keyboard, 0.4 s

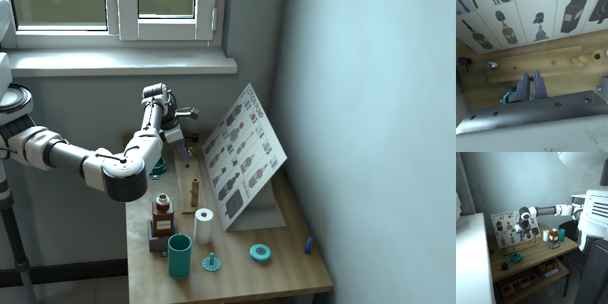R -65 914 1226, 36 93 9, 25 0 -97, 10. Base. Camera 1034, 5 59 81, 100 -8 0

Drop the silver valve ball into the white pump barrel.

> a14 r40 s82 e5 x3
